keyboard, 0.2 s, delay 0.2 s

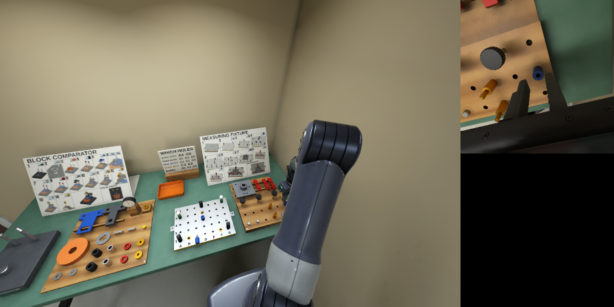R 286 654 469, -1 100 0, 97 1 26, 26. Base. Camera 707, 0 61 79, 100 0 0

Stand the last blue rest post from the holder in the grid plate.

-
